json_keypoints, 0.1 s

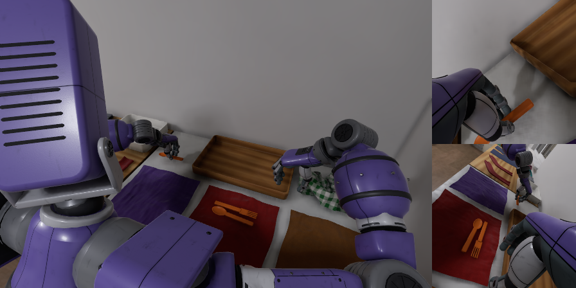R 475 -308 973, 0 0 -100, 17 99 0, 45, tips 15 17 124, 21 76 126, 4 77 125, -12 77 122. L 595 193 824, 3 0 -100, -100 7 -3, 11, tips 15 -34 124, 21 -61 125, 4 -59 126, -13 -54 121. Base. Camera -10 -309 1468, 71 34 -61, 41 -91 -3
{"right": {"points": [475.2, -307.6, 1093.4, 469.2, -339.7, 973.4, 480.3, -275.5, 973.4], "thumb": [15.0, 16.7, 124.5], "index": [21.0, 76.5, 125.6], "middle": [4.0, 77.3, 125.4], "ring": [-12.4, 77.4, 121.8]}, "left": {"points": [591.2, 192.4, 944.4, 579.4, 193.8, 824.0, 610.3, 191.5, 824.9], "thumb": [15.0, -34.1, 124.4], "index": [20.8, -60.6, 125.1], "middle": [4.0, -59.4, 125.6], "ring": [-12.7, -54.4, 121.1]}, "base": [0.0, 0.0, 0.000]}

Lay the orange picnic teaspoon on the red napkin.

{"right": {"points": [475.2, -307.7, 1093.3, 469.2, -339.8, 973.3, 480.3, -275.5, 973.3], "thumb": [15.0, 16.4, 124.5], "index": [21.0, 76.6, 125.6], "middle": [4.1, 77.4, 125.4], "ring": [-12.4, 77.8, 121.7]}, "left": {"points": [584.7, 178.3, 960.4, 578.3, 179.2, 840.1, 598.2, 177.7, 840.7], "thumb": [14.5, -49.0, 119.4], "index": [20.1, -52.3, 122.5], "middle": [3.8, -54.9, 123.5], "ring": [-12.3, -53.8, 121.3]}, "base": [-0.1, -0.1, 0.000]}
